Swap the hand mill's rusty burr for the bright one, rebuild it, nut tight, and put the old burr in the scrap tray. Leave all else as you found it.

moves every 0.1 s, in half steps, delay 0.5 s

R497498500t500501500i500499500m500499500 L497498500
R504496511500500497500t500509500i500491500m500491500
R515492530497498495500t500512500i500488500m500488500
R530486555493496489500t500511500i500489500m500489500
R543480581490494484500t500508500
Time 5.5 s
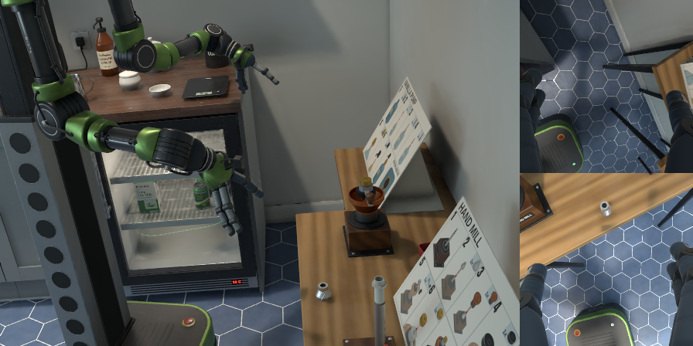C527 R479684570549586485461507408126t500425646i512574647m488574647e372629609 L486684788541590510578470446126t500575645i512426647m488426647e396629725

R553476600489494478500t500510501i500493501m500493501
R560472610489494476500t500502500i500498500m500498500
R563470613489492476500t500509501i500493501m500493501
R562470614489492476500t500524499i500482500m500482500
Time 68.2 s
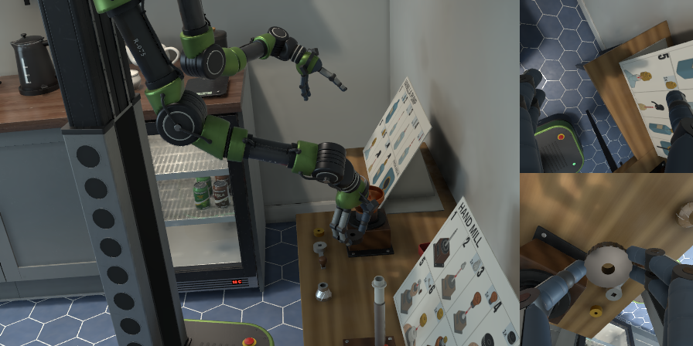C527 R542717583500600500420500441041t500471644i512529646m488530646e449625577 L541684756541591510578470446126t500575645i512426647m488426647e451629692

R497532497
hold
hold
hold
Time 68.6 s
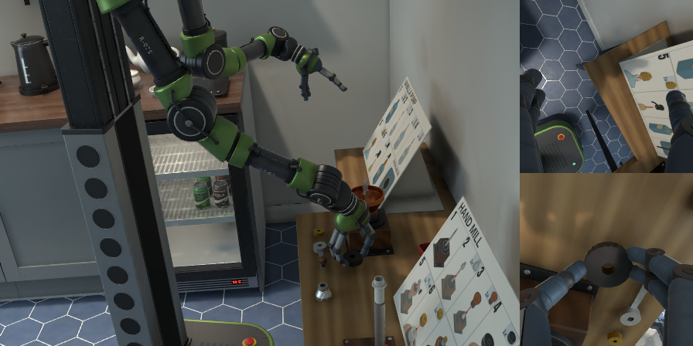C527 R541730581499600500408500461041t500471644i512529646m488530646e455623577 L541684756541591510578470446126t500575645i512426647m488426647e451629692

hold
hold
Rt500507499i500493499m500493499
R496500499t500499500i500499500m500499500
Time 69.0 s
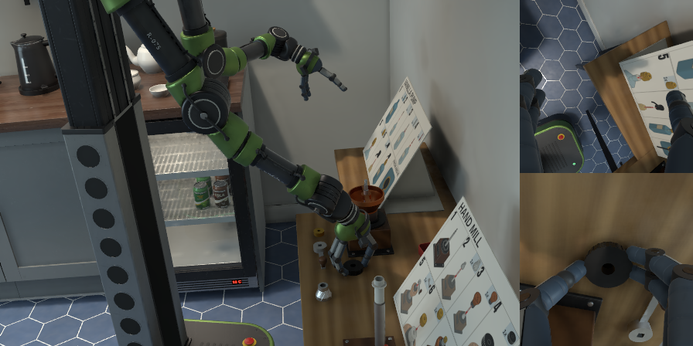C527 R541737581500600500405500468041t500471644i512528646m488530646e463620577 L541684756541591510578470446126t500575645i512426647m488426647e451629692

R496498499t500498500i500501500m500501500
R496494499501498498500t500498500i500503500m500503500
R496476499498496499500t500498500i500505500m500505500
R497454500497490497500t500493500i500510500m500509500
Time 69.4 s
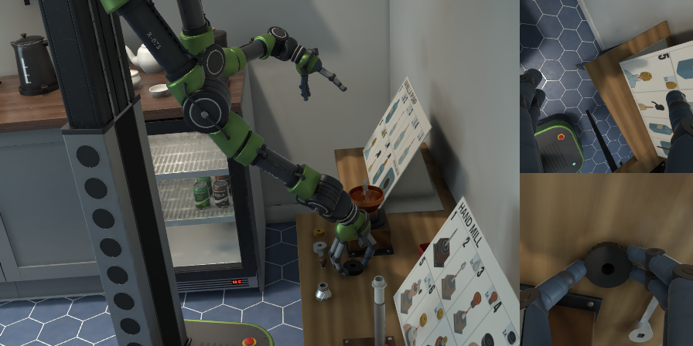C527 R541737581499600499405499468041t500471645i512529646m488530646e464620577 L541684756541591510578470446126t500575645i512426647m488426647e451629692

R496432502491480495500t500484500i500517500m500515500
R493420502487470494500t500477500i500522500m500522500
R495414503483462492500t500474500i500525500m500525500
R496412505482458491500t500482500m500518500
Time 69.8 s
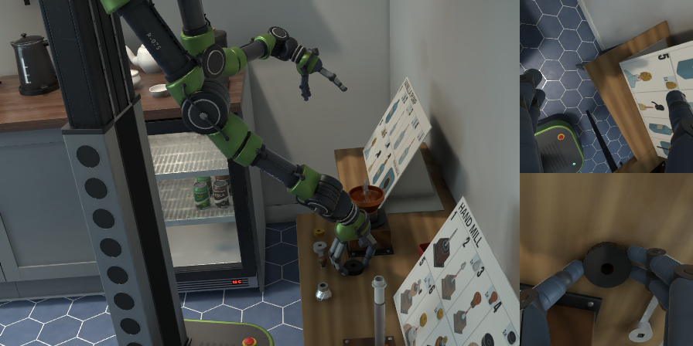C527 R541737581500600500405500468046t500468645i512530646m488532646e463620577 L541684756541591510578470446126t500575645i512426647m488426647e451629692

R499412507482456488500t500490500
R501414508482456488500
R501414511483456486500
R501414514484456485500
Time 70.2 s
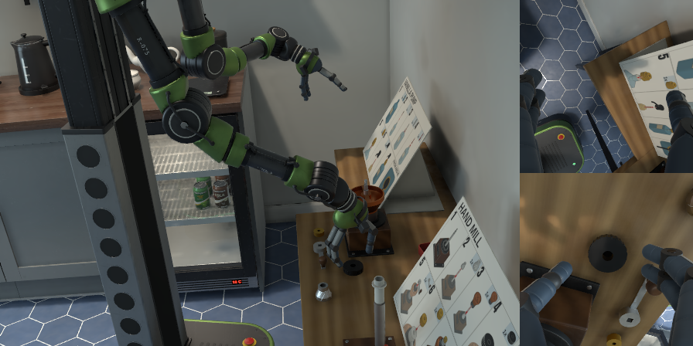C527 R541727581502600495410500457082t500450645i512549647m488550647e452625578 L541684756541591510578470446126t500575645i512426647m488426647e451629692

R503416518484456485500
R504418521487456484500
R507420526487456484500
R509422533488456483500
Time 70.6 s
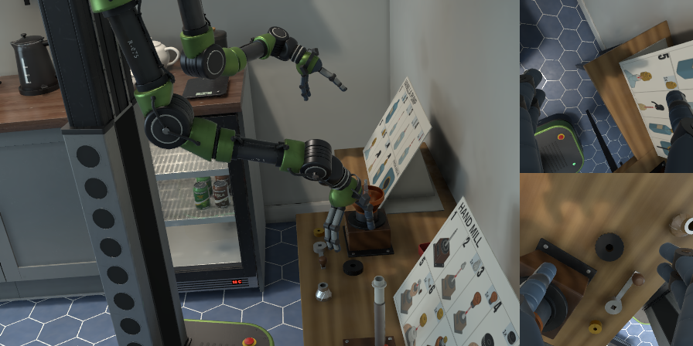C527 R541713582511598486422500437110t500436645i512563647m488563647e441627578 L541684756541591510578470446126t500575645i512426647m488426647e451629692

R514430543489456481500
R517440552491456480500
R521454560492456481500
R524470569494456479500
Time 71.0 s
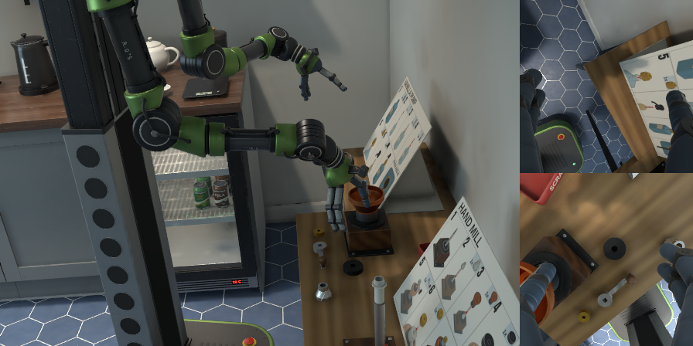C527 R542700585523596482440500420110t500436645i512563647m488563647e434628579 L541684756541591510578470446126t500575645i512426647m488426647e451629692

R526492573495454478500
R526512573496456479500
R524530569498456477500
R522542562499456479500
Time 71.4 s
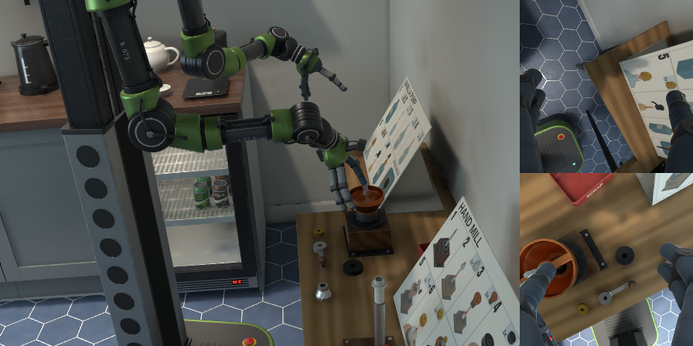C527 R545689592537591484461500408110t500436645i512563647m488563647e431629579 L541684756541591510578470446126t500575645i512426647m488426647e451629692

R518550551499458479500
R514552537501462480500
R506540521501474486500
hold
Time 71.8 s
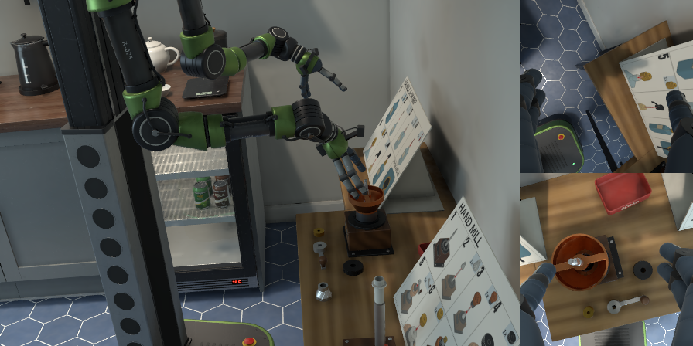C527 R550688604550586492484500401110t500436645i512563647m488563647e433628579 L541684756541591510578470446126t500575645i512426647m488426647e451629692

hold
hold
hold
hold
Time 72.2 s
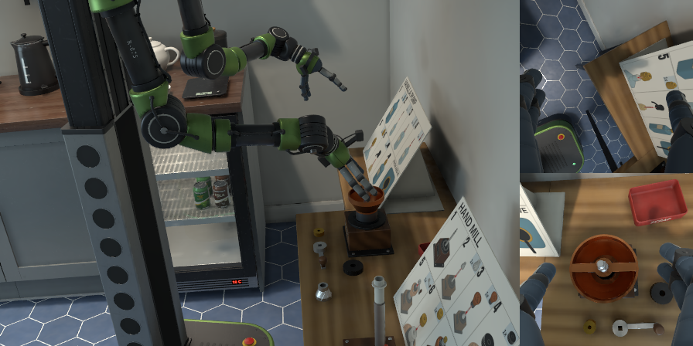C527 R553695611559581502504500400110t500436645i512563647m488563647e438628580 L541684756541591510578470446126t500575645i512426647m488426647e451629692

R497518500t500506500i500495500m500496500
R497536500
R497544500i500495500m500496500
R497540500500498500500t500506500i500495500m500495500
Rt500506500i500495500
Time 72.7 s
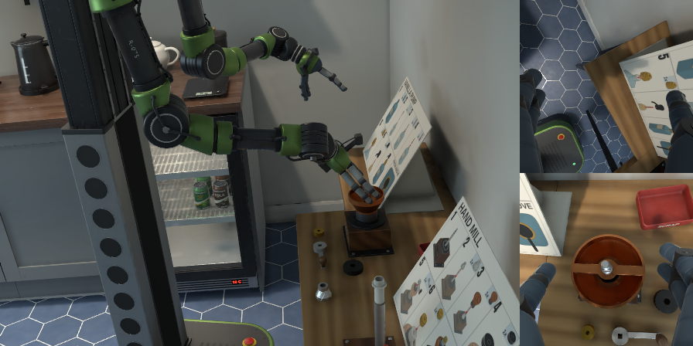C527 R553697613562578506510500401110t500436645i512563647m488563647e439628580 L541684756541591510578470446126t500575645i512426647m488426647e451629692

R496514499t500506500i500495500m500495500
Rt500506500i500495500m500495500
Rt500506500i500495500m500495500
Rt500501500i500499500m500495500
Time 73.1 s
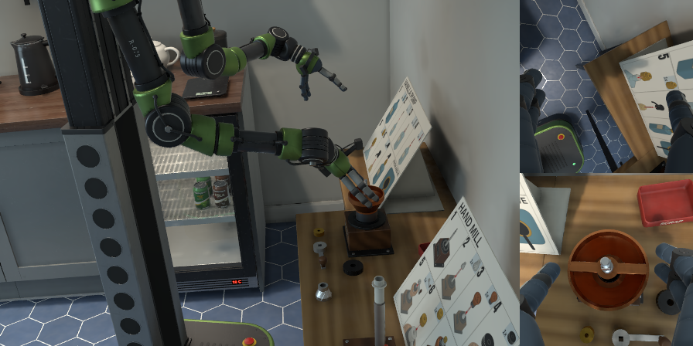C527 R553701613562579506510500401102t500440645i512559647m488560647e441627581 L541684756541591510578470446126t500575645i512426647m488426647e451629692

Rt500509501i500493501m500494501
Rt500518500i500486501m500488501
Rt500526498i500480500m500482500
hold
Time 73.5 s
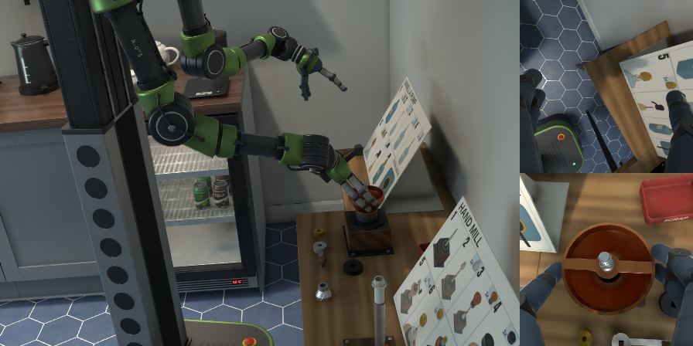C527 R553705613562579507511500401090t500447645i512554646m488555647e442627581 L541684756541591510578470446126t500575645i512426647m488426647e451629692

Rt500525498i500479500m500482500
R498494499
R498474499
R498448499
R498420499
R497402497
R497394497
R497392497
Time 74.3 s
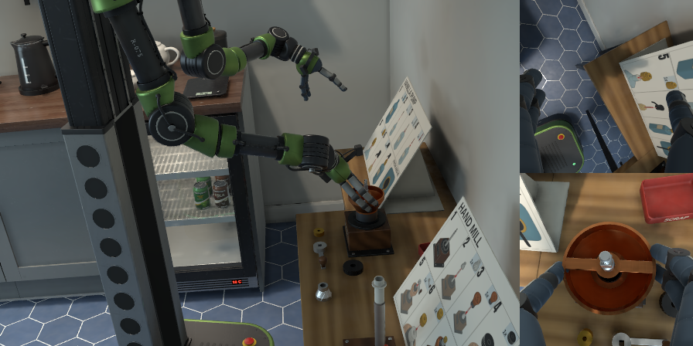C527 R553705613561579507511500401085t500450645i512553647m488552647e442627581 L541684756541591510578470446126t500575645i512426647m488426647e451629692

R497394497
R498398496
R499416486500502500500
R501440473500504500500
